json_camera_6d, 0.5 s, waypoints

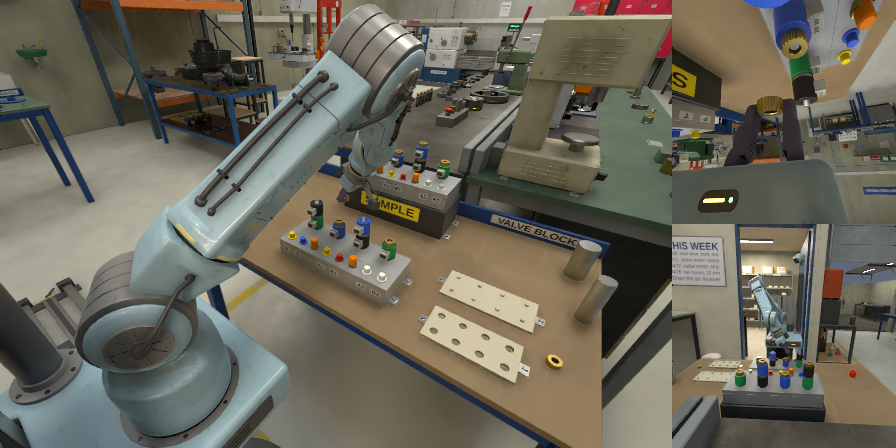R 16 -74 835, -37 54 75, -66 42 -63, 27. Base. Camera 572, 0 -84 -55
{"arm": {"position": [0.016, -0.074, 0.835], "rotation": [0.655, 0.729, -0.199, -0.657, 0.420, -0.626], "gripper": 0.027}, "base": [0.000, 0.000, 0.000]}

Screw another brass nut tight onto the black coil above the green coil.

{"arm": {"position": [-0.062, -0.084, 0.843], "rotation": [0.795, 0.606, -0.012, -0.399, 0.508, -0.763], "gripper": 0.000}, "base": [0.000, 0.000, 0.000]}
